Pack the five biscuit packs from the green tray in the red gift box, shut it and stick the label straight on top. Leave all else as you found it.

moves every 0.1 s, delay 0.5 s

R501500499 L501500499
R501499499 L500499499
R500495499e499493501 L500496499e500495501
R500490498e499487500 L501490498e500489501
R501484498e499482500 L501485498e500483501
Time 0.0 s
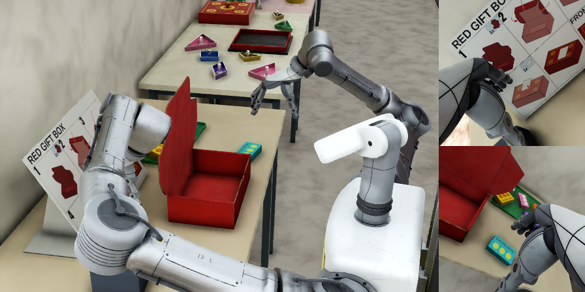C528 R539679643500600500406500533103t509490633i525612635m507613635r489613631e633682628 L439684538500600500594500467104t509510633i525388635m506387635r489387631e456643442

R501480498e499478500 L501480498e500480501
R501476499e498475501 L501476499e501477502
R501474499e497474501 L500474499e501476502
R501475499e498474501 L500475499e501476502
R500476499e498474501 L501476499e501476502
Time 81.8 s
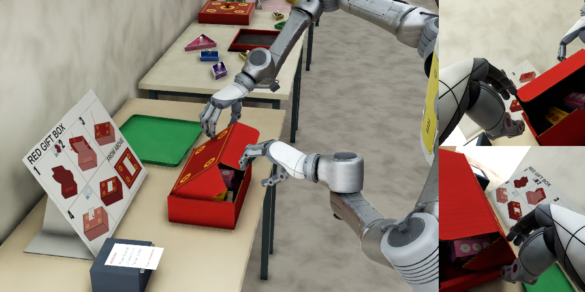C528 R499688629482597486422477442046t513520634i525581636m507582635r489583631e583604704 L523678559443572539565569468047t513481634i525418635m506418635r489418631e581654444

Ri501500500 L506502534498501502500
L503500512
Ri500500501
hold
R501501500
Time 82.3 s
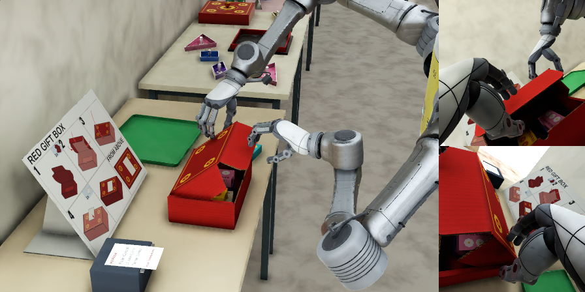C528 R498687629490599491428486432046t513519634i525581635m507582635r489583631e580597698 L528678588440571538561571465047t513481634i525418635m506418635r489418631e561677475

hold
L500501498
Ri499500499
L501501498
L501501499
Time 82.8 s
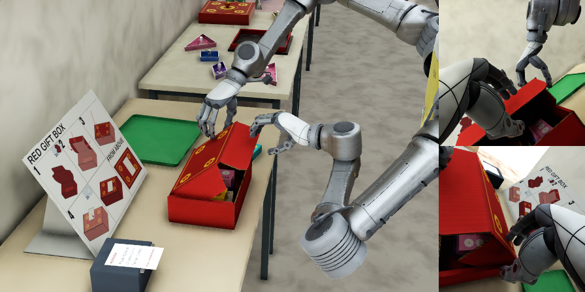C528 R498687629489599491428486432046t513519634i525582636m507582635r489583631e580597698 L529678597439570537560571463047t513481634i525418635m506418635r489418631e556680485

Ri500499500
hold
R503501499 L502508508
R505501498500501500500 L505522521500501500500
R506501498 L503531524e502517520
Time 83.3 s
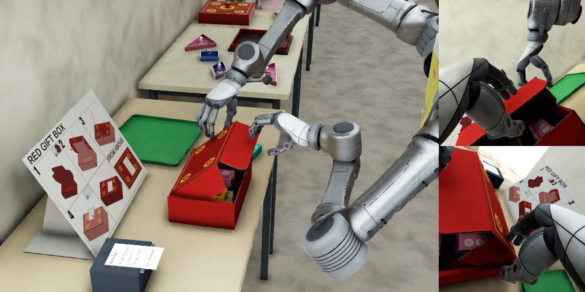C528 R498687629489599491428486432047t513519634i525583635m507582635r489583631e580598698 L529678597439570537560571463047t513481634i525418635m506418635r489418631e557680484

R505503499i501498500 L498531514e504511509
R504504499i501498500 L492527505e505505499
R504504499 L488522502e503501497
R504504499 L486517502e500498498
R504506499 L486514502r499499500e498498499
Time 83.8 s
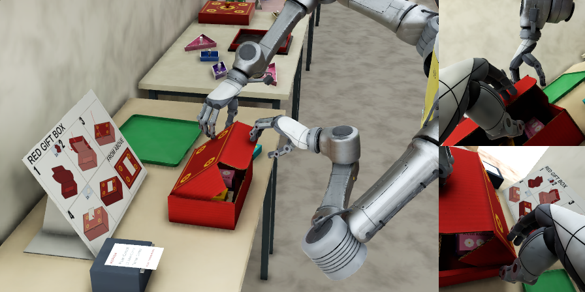C528 R499687629489599491427486433047t513519634i524583635m507582635r489583631e580597698 L530684602440571537560571462047t513481634i525418635m506418635r489418631e557684488

R504507499 L490513502r499498501e499500500
R505510499i501497500 L496515500r499496501e502502499
R506513499 L502516499e505504499
R506516499 L506515498r499495501e506505498
R506515499 L506511499r499494501e504504499
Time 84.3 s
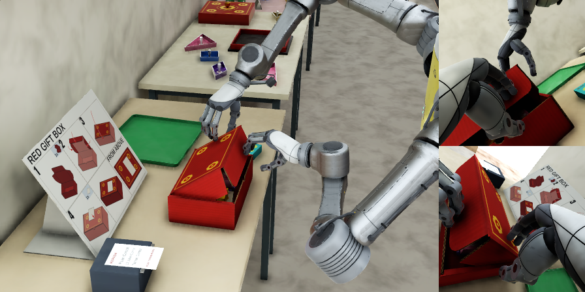C528 R501689629489599491427486433047t513519634i525583635m507582635r489583631e580598699 L525696605440570537559571462047t513481634i525418635m506418635r489419631e560687490

Ri500497500 L503506499r499493501
hold
R501505500 Lm500498500r500492501
hold
R502507499501500499500 L505498498r500492501
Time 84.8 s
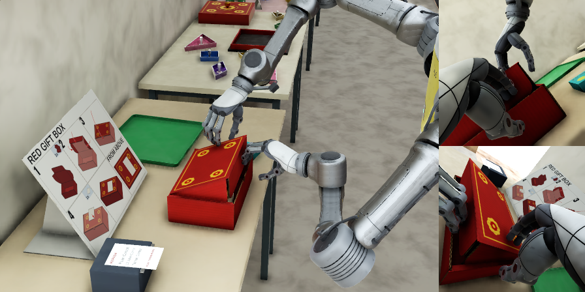C528 R503693628489599490427485433046t513519634i525583635m507582635r489583631e580601700 L525703605440570537560571462047t513481634i525418635m506419635r489420631e562690489

R504511498501501499500 L514495496r500491501
R506515498501502499500i499497500 L517493492
R506518499 L512492486m500501500r500500501e502494488
R505518499 L507492482r500505500e501490483
R503516499i500497499 L505492481r500506499e501489481
R502512500 L504494485
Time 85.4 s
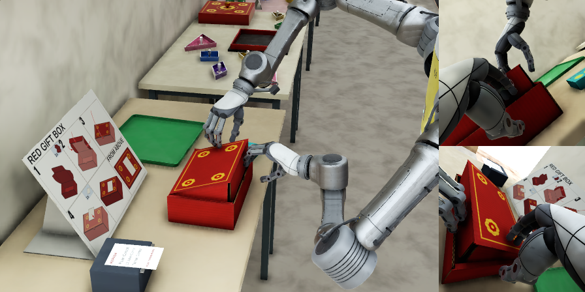C528 R503694628489599490427485433046t513519634i525582635m507582635r489583631e580603701 L526704605440570537560571463047t513481634i525418635m506417635r489419631e563691489

Ri501500500 L502497492
Ri501502501m500500501 Lt500499500
R501506500
Ri500502500
R501503500i500503500 L495500490500499500500t500497500i500503500m500503500r500503500
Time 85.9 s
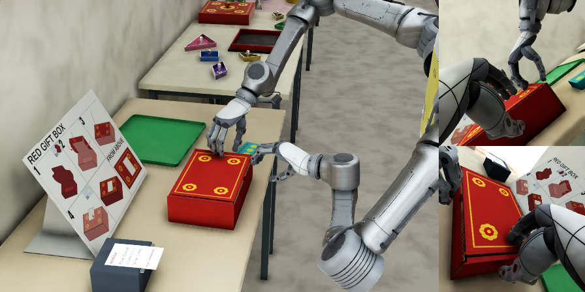C528 R505702627489599491426486434045t513519634i524580635m507582635r489583631e579608701 L531700598440571538560571462047t513481634i525418635m506418635r488416632e565689482

R501499500 L485501471500497502500t501494500i500507500m500507500r500507500e505483472
R501494500 L478501456501496503500t501491500i500509500m500509500r500510500e510474460
R501490499m500499501 L476501451501496503500t501496500i500504500m500505500r500505500e514471458
R501487499501499500500t501504500i500497500m500497500r500496500 L476500451501496503500t501496500i500504500m500504500r500504500e516471461
R501488500501497500500t501507500i500493500m500493500r500493500 L476500452501495504500i500501500m500501500e515472466
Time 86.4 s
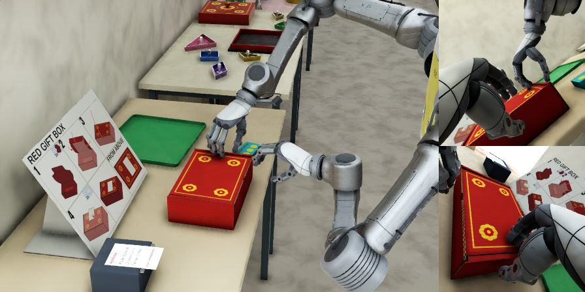C528 R505702627489599490426485434045t513519634i525580635m507583635r489583631e579609702 L532699596440571537560571462046t513481634i525418635m506418635r488417631e566688480

R499490501501495499500t502510500i500490500m500491499r500490500 L475501453501494504500t501486497i499508499m500504499e514473471
R498492502502493498500t502511500i500489500m500490500r500490500 L474501454501494504500t500499500i500502500m500501500r500501500e514474475
R496493501502492499500t501507500m500496500r500495500 L473501454501494504500t500494498i500503499m500502499e513475478
R495494501502492499500t500504499i500498499m500498499r500495500 L473501454501494504500t499505502i501498501m500499501e512478481
R493495501503493499500t500499500i500499500m500498500r500499500 L472500455501494504500t499503501e510480485
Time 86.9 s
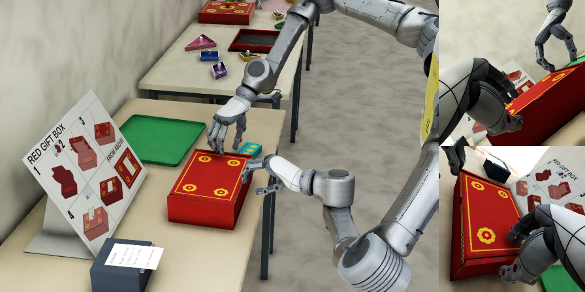C528 R505698627489599491426486434045t514520634i525582635m507582636r489582631e579605701 L521699575435568534559574467030t515473634i525426635m506427635r489426631e572676462

R492495501503493498500t500502500i500497500m500495500r500496500 L471500456501493504500e508483488
R492496501502493498500 L471500456501492504500e506486491
R491497502502493498500i500499500m500499500 L471499456502492504500e505488493
R490497502502493498500t501508498i499497499m500498499 L471499457502493505500e503490495
R489498501502493498500t499500500i500501500m500499500 L471500457502492505500e502494497
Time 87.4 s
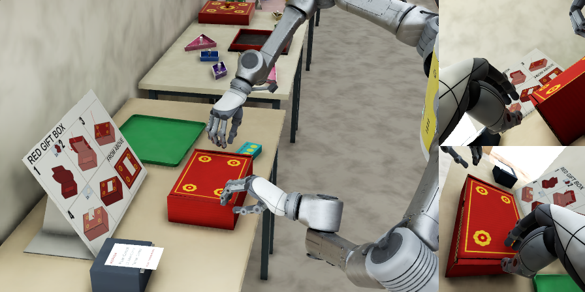C528 R503694628492599493435490425021t516533634i525569635m507571635r489570631e579601698 L506699550427562529557578474020t516466633i525431635m506430635r489428631e580663448

R488499500502493498500t500503499i500498500m500498500 L472500456502492504500e501495498
R488499500502493498500t500506498i500496499m500498499 L473499456502491504500e500497499
R491500500502494499500t500498500i500500501m500501500 L479499465501493504500
R496500500t499496502i500501501m500501501 L490499483
Rt499495502m500501501
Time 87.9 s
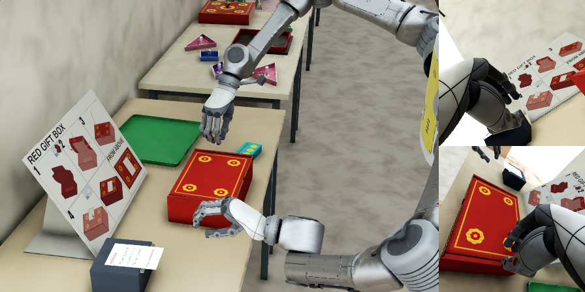C528 R498692628497600497445496417014t516536634i525566635m507567635r489566631e575599692 L489698526420556521553583484025t515470634i525429636m506428636r489428631e584655443

L502499502500499500500
L502500502
hold
hold
hold
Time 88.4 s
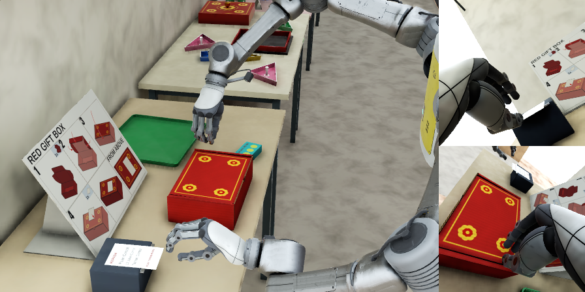C528 R493691628500600500454500411012t516537634i525565636m507566635r489566631e570601686 L477698506414550513549587492025t515470634i525429636m506428636r489428631e584654442

R502500502 L502500502
hold
R502501502
R502501501
hold
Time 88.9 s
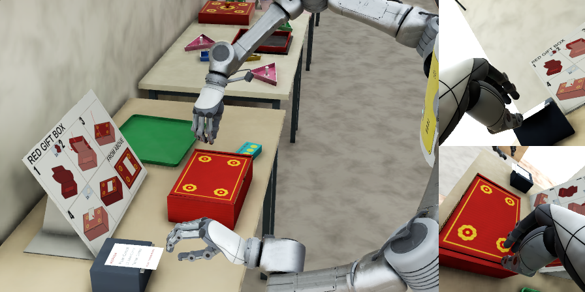C528 R493691628500600500454500411014t516536634i525565636m507566636r489566631e570601686 L477698506414550513550587493025t515470634i525429636m506428636r489428631e584654442

L500501501
L495507501
L489513502
L485516502
L483514503
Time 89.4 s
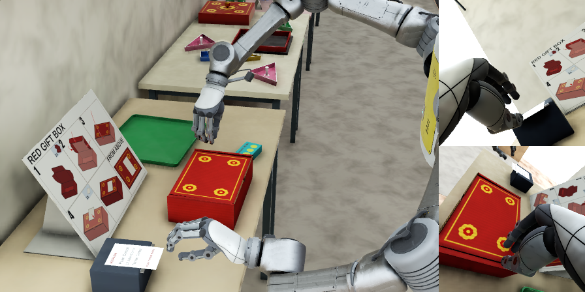C528 R493691628500600500454500411014t516536634i525565636m507566636r489566631e571601687 L477698507414550513550587493025t515470634i525429636m506428636r489428631e584654442

L482509503
L482504504t500498500i500503500m500502500r500501500
L487501503t501495500i500506500m500506500r500505500
L493500502t501495500i500506500
L498500500t501495500i500507500m500506500r500505500
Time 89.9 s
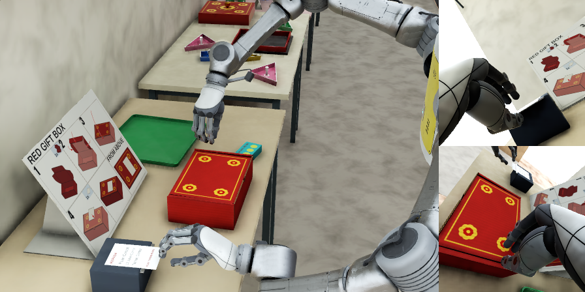C528 R493691628500600500454500411014t516536634i525565636m507566636r489566631e571601687 L472703507414550513550587493025t515470634i525429636m506428636r489428631e582658445

Lt501496500i500507500m500506500r500505500
Lt501496500i500507500m500506500r500505500
Lt501496500i499507499m500506499r500505500
Lt501496500m500506499r500505500
Lt501495500i499502499m500505500r500505500
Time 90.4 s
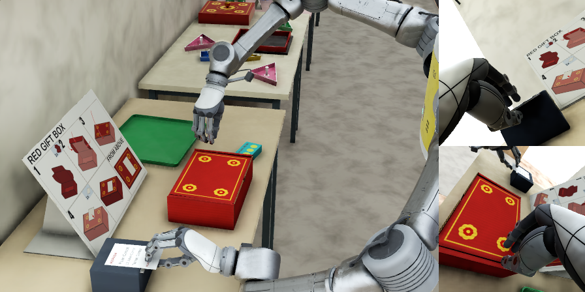C528 R493691628500600500454500411014t516536634i525565636m507566636r489566631e571601687 L464705508414550513550587493014t516465634i525435636m506434636r489433631e578662449

Lt501494500m501500500r500505500
Lt501495498i500504499m500501499r500505500
Lt501489496i499508498m500504498r500506500
Lt502484494i498512496m499507497r500503499
L500499501t502482493r500503499
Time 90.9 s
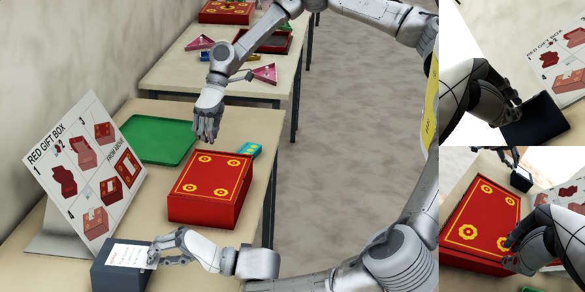C528 R493691628500600500454500411014t516536634i525565636m507566636r489566631e571601687 L464705508414550513549587493003t517461635i525442636m506442636r489441631e578662450

L498493502t502482494r500503498e495493501
L494485502500500499500t501484494m500505497
L490474503499500495500t501484494i497510495m500505497
L489465503499500490500t501485495i497510496
L490456504499500488500t500486495e494462492
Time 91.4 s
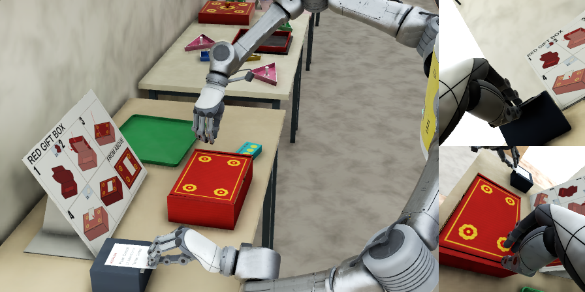C528 R493691628500600500454500411014t516536634i525565636m507566636r489566631e571601687 L464704508414550512549587493000t517459634i525444636m506443636r488446632e578662449

L492453506498500489500t500487496
L498462513498501493500t500487495
L504475522499501497500t500487495
L511486535t500487495e486496509
L516491547t500487495e482504514
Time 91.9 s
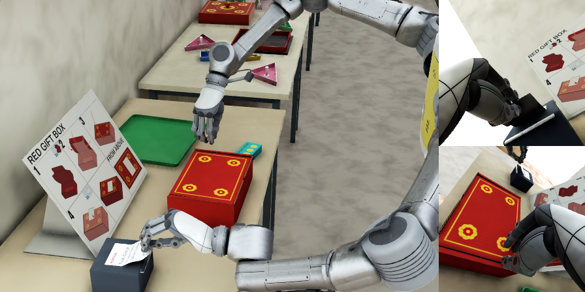C528 R493691628500600500454500411014t516536634i525565636m507566636r489566631e571601687 L460692509420558512558581492000t518456633i524444636m507444635r488448630e576655448

L519494553t500487495e480510517
L520496554500501500500t500487495e479514520
L521498553t499487495m499506497e478516523
L521499552500501501500t499487495e477517526
L521499552t499487495e476519530
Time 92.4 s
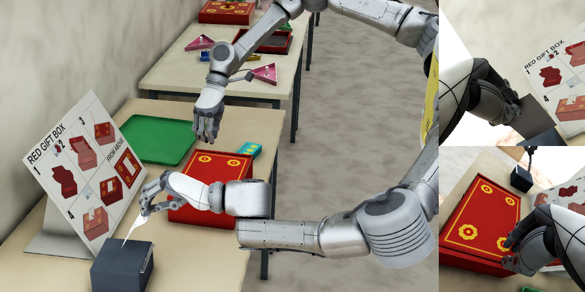C528 R493691628500600500454500411014t516536634i525565636m507566636r489566631e571601687 L461678521425565511565576490000t518456634i524445636m507444635r488449630e572642447

L522500553t499487495e476520532
L523499553500501500500t499487495e477519535
L523499552t499487495e478519538
L523500551500501500500t499487495e479519541
L524500551t498487495e480518543
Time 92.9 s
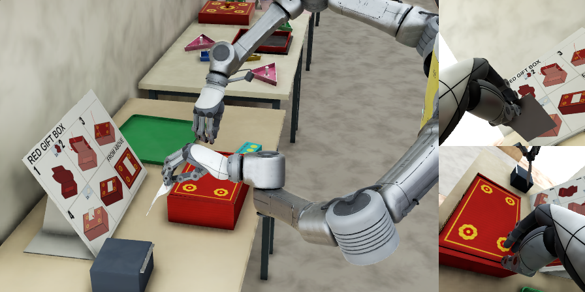C528 R493691628500600500454500411014t516536634i525565636m507566636r489566631e571601687 L472676549425565512564576489000t518456634i524445636m506444635r488449630e562649458

L525500551500501501500t498487495e482517545
L525501551500502501500t498487495e485517547
L522506551t498487495e488517549
L519508547t498487495e491515548
L512506530t498487495e495508531
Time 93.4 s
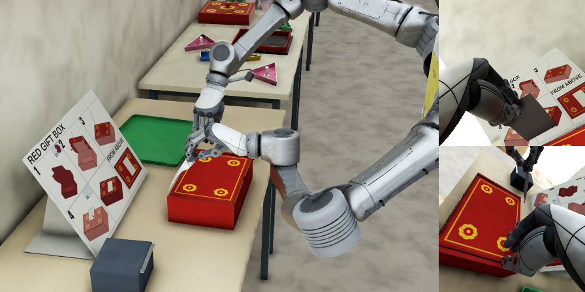C528 R493691629500600500454500411014t516536634i525565636m507566636r489566631e571601687 L483675576425565513564576489000t517456634i524445636m506444635r488449630e550660477

L506503510t497487495
Lt497487496m500505498
L501500498501501500500t497487496
Lt497487495
Lt497487495
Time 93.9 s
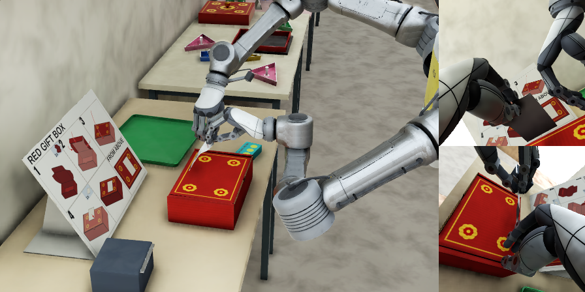C528 R493691629500600500454500411014t516536634i525565636m507566636r489566631e571601687 L495677602425564514563577487000t517456634i524445636m506444635r488449630e543670502

Lt497487495
Lt496487495
Lt496488495
L501501498t496488495
Lt496487495
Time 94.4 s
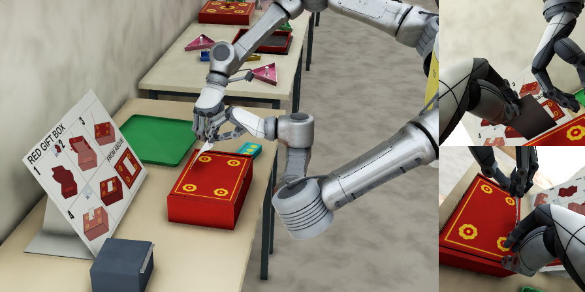C528 R493691629500600500454500411014t516536634i525565636m507566636r489566631e571601687 L495678603425564515563577487000t517456634i524445636m506444635r488449630e543671504

Lt496487495m500505497
Lt496487495
Lt496487495
L501503500t495487495
L501509500t495487495
L501513500t495487495
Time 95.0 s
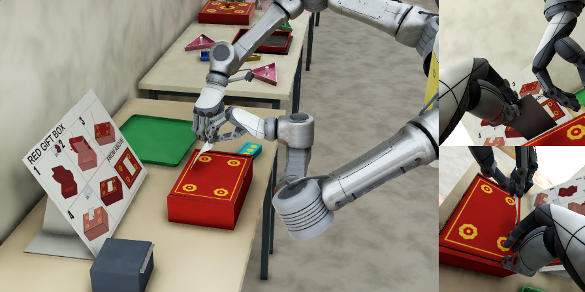C528 R493691629500600500454500411014t516536634i525565636m507566636r489566631e571601687 L495678602425564515563577487000t517457634i524445636m506444635r488449630e543671504

L501514500t495487495
R499501491 L505515499t495487495
R495503476 L513517497t495487495e504507499
R492504464 L518519495t495487495
R491505461 L518519495t494487495i499509496
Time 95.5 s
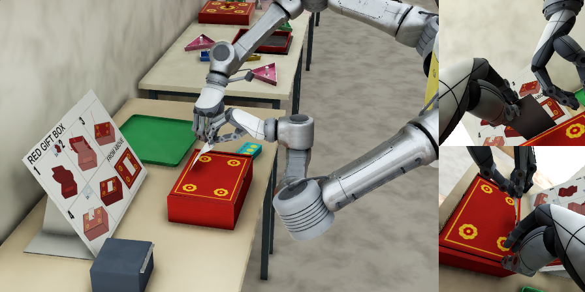C528 R493691629500600500454500411014t516536634i525565636m507566636r489566631e571601687 L495679602425564515563577487000t517457634i524445636m506444635r488449630e544672504

R492505461 L516522496t494487495
R492505462 L513524498t494487495e507510500
R494510470 L509519498t494488495
R498519486 L505509499t494488495
R501523498 Lt497494498i499504499m500503499
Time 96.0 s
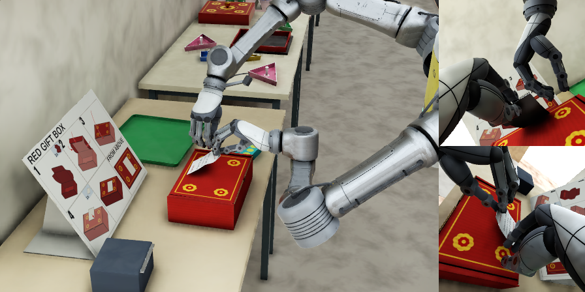C528 R491692620500600500454500411013t516536634i525565636m507566636r489566631e567602681 L499688602425564515563577487000t517457634i524445636m506444635r488449630e546676503

R501519501 Lt500499500i500499500m500500501
R501512501 Lt500501500m500499500r500499500
Ri500501500 Li500499500
L499502500499500497500t500501500i500499500m500498500r500498500
L500501500498500493500i500499500m500498500r500498500
